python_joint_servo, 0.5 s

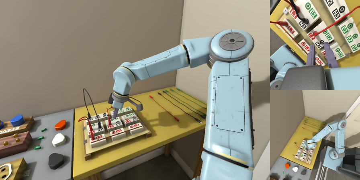R joints 55 41 93 120 -57 60 -24, 460 110 101, 14 30 -95, 90 -44 0, 23. Torso joints 349. Camera 0 198 426, 84 -35 -41, -39 -92 -4
arm.servo_j([0.969, 0.719, 1.632, 2.091, -1.002, 1.046, -0.421])
arm.gripper.move(0.023)
torso.move(0.349)

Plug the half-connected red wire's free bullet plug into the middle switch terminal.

arm.servo_j([0.803, 0.744, 1.514, 1.889, -1.109, 1.402, -0.924])
arm.gripper.move(0.030)
